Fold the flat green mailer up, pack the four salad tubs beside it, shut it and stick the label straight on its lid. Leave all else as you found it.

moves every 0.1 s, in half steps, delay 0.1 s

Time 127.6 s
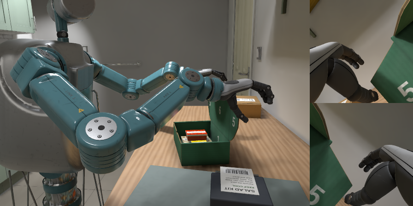C512 R572542419563577510576436509067t515506624i521588625m504588625e474541361 L569542514564577493423564504067t515495624i521412625m504412625e468547563

R478500509 L479498488
R473500507501498502500 L473500490499504503500
R473500507501492504500 L474500492497508505500
R477500508504488507500 L478502490494512508500
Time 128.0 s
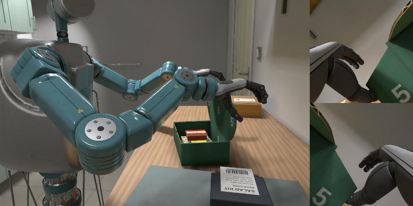C512 R568542420563577511577436509067t514506624i521588625m504588625e473541359 L565542512563577492423564505067t514494624i521412625m504412625e467548563

R482500510508484510500t503499500 L482500489492516509500
R483500512508482512500 L484500489490518509500t504500500
R483500512510480511500t506500500 L483500487490518509500
R484500516510480511500t507501500 L484500484490520509500t506500501
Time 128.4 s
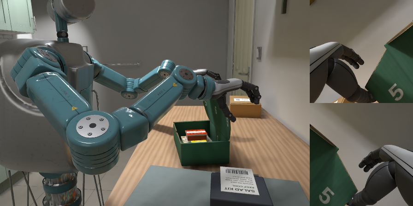C512 R563542422556580521579441515068t511505624i521588625m504588625e471538355 L561542510557580482420559511067t511494624i521412625m504412625e465546568

R485500520510482511500t509501501 L485500480489520510500t508499501
R485500524511482509500t510502501 L486500477487520511500t509498501
R485500524511480509500t511503501 L487500475489518510500t511497501
R487500523512480511500t509504501 L490500476488518508500
